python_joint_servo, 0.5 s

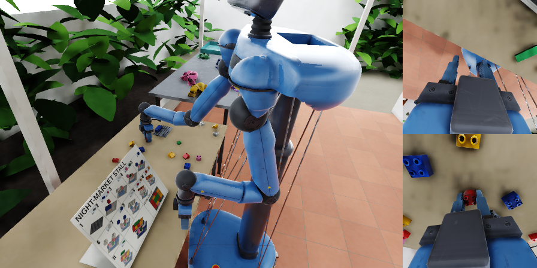R joints 26 24 68 0 -93 -62, 533 -432 19, 0 0 -100, 59 -81 0, 30. L joints 4 -27 136 0 -109 -4, 261 230 86, 0 0 -100, 0 -100 0, 50. Torso joints 656. Base. Camera 244 821 898, -4 -83 -55, -100 1 5
right.servo_j([0.446, 0.427, 1.188, 0.000, -1.616, -1.074])
right.gripper.move(0.030)
left.servo_j([0.074, -0.468, 2.376, -0.003, -1.908, -0.076])
left.gripper.move(0.050)
torso.move(0.656)
base.move(0.000, 0.000, 0.000)

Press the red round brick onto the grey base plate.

right.servo_j([0.599, 0.360, 1.391, 0.000, -1.749, -1.547])
right.gripper.move(0.000)
left.servo_j([0.073, -0.468, 2.376, -0.003, -1.909, -0.075])
